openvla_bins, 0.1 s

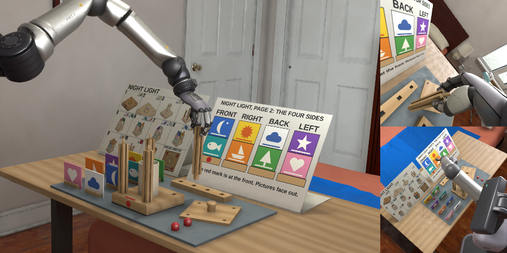R 28 13 1553, -3 98 20, 73 16 -66, 16, tips 13 24 104, 20 52 106, 5 52 106, -8 35 49. Base. Camera 526, 4 -98 -20

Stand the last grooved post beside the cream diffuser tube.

117 130 118 128 128 128 3 128 128 128 128 128 128 128 128 128 128 128 128 128 128 128
